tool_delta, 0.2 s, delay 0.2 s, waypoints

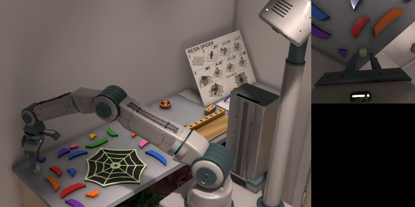R -471 1058 1380, -11 99 0, -5 0 -100, 39. Base. Camera 1108, 0 50 87, 100 0 0

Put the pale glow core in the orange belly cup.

R502500512500501500500 B500500500
